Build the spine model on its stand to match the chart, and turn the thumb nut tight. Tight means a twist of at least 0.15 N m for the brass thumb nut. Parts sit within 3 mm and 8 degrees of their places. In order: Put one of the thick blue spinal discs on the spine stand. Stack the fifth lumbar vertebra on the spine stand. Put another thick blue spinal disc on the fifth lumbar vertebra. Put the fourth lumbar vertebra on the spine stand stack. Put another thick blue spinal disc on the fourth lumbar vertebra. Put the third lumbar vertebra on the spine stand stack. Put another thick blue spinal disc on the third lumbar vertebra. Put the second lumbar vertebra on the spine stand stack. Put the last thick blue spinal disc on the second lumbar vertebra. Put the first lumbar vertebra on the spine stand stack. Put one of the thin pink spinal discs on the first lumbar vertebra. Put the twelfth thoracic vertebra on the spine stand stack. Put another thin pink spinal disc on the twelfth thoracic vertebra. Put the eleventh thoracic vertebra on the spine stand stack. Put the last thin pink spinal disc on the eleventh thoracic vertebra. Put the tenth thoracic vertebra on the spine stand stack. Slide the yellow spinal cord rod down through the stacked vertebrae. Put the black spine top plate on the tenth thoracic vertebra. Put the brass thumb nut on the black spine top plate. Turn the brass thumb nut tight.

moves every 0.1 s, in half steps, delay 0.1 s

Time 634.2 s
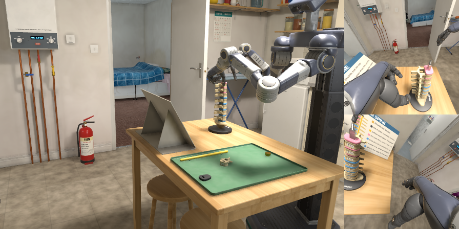C514 R591561732500600500400500494096t515488623i521606624m504606625r487607622l472604602e675560746 L563558650526588540580504440032t515486624i515420626m506457574r490460566l478460559e603550554

L492532424500444498500t500501500m501500500e546534449
L495532426500446498500t500502500i500498500
L495530428500446498500r501500500
L498528431500444498500
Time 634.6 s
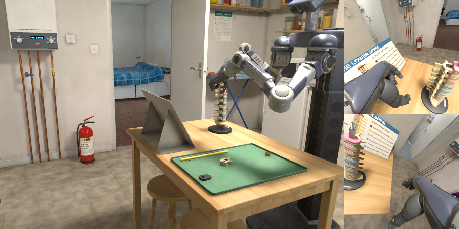C514 R591561732500600500400500494096t515488623i521606624m504606625r487607622l472604602e675560746 L560565633507587548598504479032t515486624i515421625m506457574r489460566l478460559e614558542

L498530435500444500500
L498530435498444500500e533530494
L499530437498444498500e526524499
L501532439500444498500e523526506
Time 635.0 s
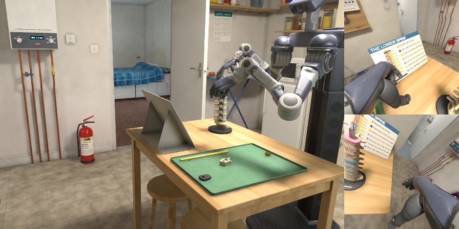C514 R591561732500600500400500494096t515488623i521606624m504606625r487607622l472604602e674560746 L559571619487587547598503522032t515486624i515421625m507457574r490460566l478460559e623566539

L501532439500444498500e520526511
L501532439500444498500e515524516
L501532441500444498500e511520516
L501532441500444498500
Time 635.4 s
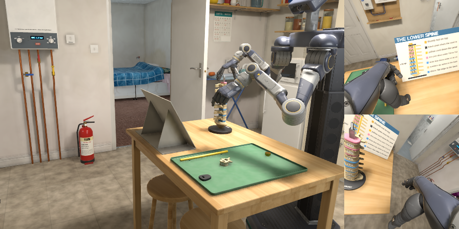C514 R591561732500600500400500494096t515488623i521606624m504606625r487607622l472604602e675560746 L558578605469587538580502561032t515486624i515421625m507457574r490460566l478460559e628572541

L501532441500444498500
L501534441500444498500
L501532441500444498500e499510518
L501534441500444498500e497508517
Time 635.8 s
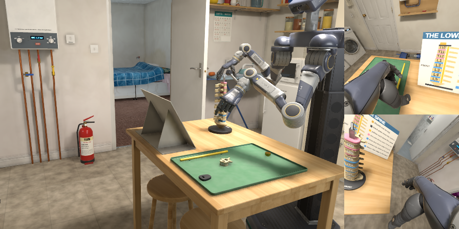C514 R591561732500600500400500494096t515488623i521606624m504606625r487607622l472604602e674560746 L558586591457588522547500588032t515486624i515421625m507457574r490460566l478460559e631576545

L501534441500444500500e499510518
L501536439500444500500e499508518
L501536437500446498500e497506517
L501538437500446500500e503516530
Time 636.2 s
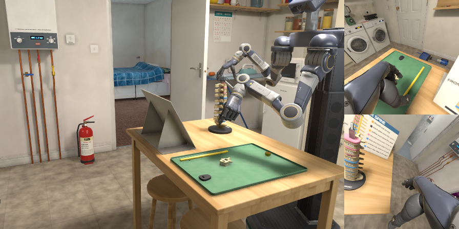C514 R591561732500600500400500494096t515488623i521606624m504606625r487607622l472604602e674560746 L557594577452588502505500600032t515486624i515421625m507457574r490460566l478460559e631578549

L500540435500444500500e514530552
L504544432502444500500e515530558
L505550428502444500500e503514538
L502554424500446500500
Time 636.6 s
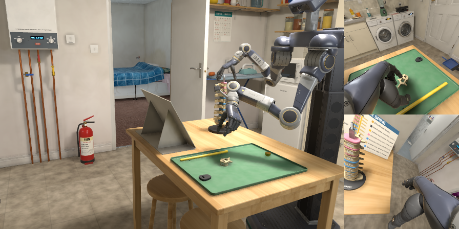C514 R591561732500600500400500494096t515488623i521606624m504606625r487607622l472604602e675560746 L558603562456588483463499593032t515486624i515421625m507457574r490460566l478460559e633584559

L501556427500450500500
L502556433500456500500
L503548451500470500500
L503536473500486500500
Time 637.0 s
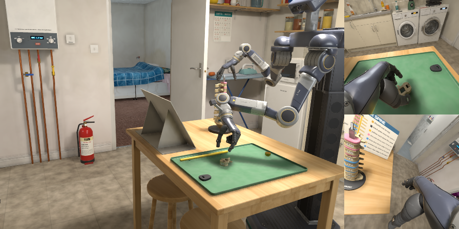C514 R591561732500600500400500494096t515488623i521606624m504606625r487607622l472604602e675560746 L558616546465588468432500574032t515486624i515421625m507457574r490460566l478460559e630583561

L502520489500494500500
hold
hold
L504516497500502500500
